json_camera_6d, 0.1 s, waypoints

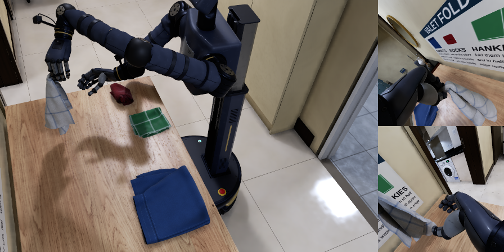R -420 -151 1491, -65 74 -16, -72 -54 43, 50, tips 15 14 124, 21 79 125, 4 80 125, -13 79 122, -28 82 109. L -469 -172 1297, -9 83 56, 11 -55 83, 0, tips 15 -35 125, 22 -49 125, 2 -47 126, -12 -46 122, -28 -48 109. Base. Camera 2046, 6 -67 -74
{"right": {"position": [-0.420, -0.151, 1.491], "rotation": [-0.234, -0.394, -0.889, -0.725, -0.539, 0.430], "gripper": 0.050, "thumb": [0.015, 0.014, 0.124], "index": [0.021, 0.079, 0.125], "middle": [0.004, 0.080, 0.125], "ring": [-0.013, 0.079, 0.122], "little": [-0.028, 0.082, 0.109]}, "left": {"position": [-0.469, -0.172, 1.297], "rotation": [-0.990, -0.139, 0.040, 0.110, -0.547, 0.830], "gripper": 0.000, "thumb": [0.015, -0.035, 0.125], "index": [0.022, -0.049, 0.125], "middle": [0.002, -0.047, 0.126], "ring": [-0.012, -0.046, 0.122], "little": [-0.028, -0.048, 0.109]}, "base": [0.000, 0.000, 0.000]}

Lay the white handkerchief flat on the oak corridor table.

{"right": {"position": [-0.450, -0.119, 1.480], "rotation": [-0.232, -0.387, -0.892, -0.728, -0.539, 0.423], "gripper": 0.050, "thumb": [0.015, 0.014, 0.124], "index": [0.021, 0.079, 0.125], "middle": [0.004, 0.080, 0.125], "ring": [-0.013, 0.080, 0.122], "little": [-0.028, 0.082, 0.109]}, "left": {"position": [-0.469, -0.172, 1.296], "rotation": [-0.990, -0.139, 0.039, 0.110, -0.547, 0.830], "gripper": 0.000, "thumb": [0.019, -0.071, 0.108], "index": [0.018, -0.030, 0.116], "middle": [0.005, -0.038, 0.120], "ring": [-0.012, -0.046, 0.122], "little": [-0.028, -0.048, 0.109]}, "base": [0.000, 0.000, -0.001]}
